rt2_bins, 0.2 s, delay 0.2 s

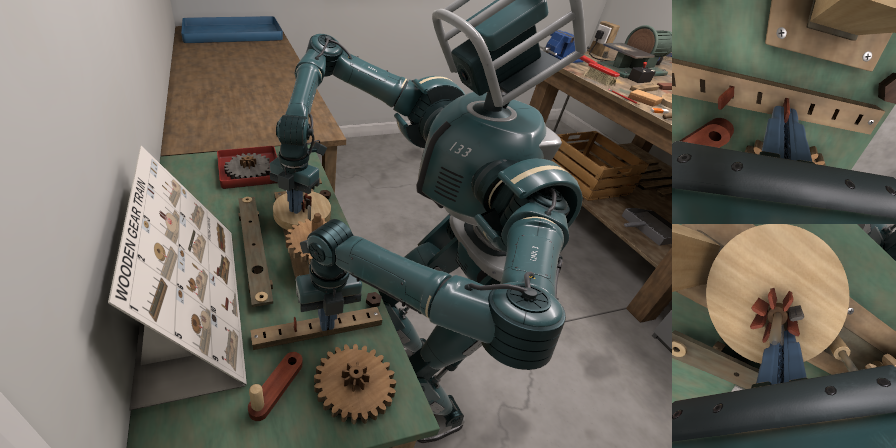R 431 -109 68, 0 0 -100, -72 70 0, 3. L 430 226 36, 0 0 -100, -100 -1 0, 3. Base. Camera 569 712 694, -22 -74 -63, -97 25 4

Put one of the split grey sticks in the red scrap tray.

0 128 128 155 128 128 128 255 129 117 155 128 128 122 255 128 128 128
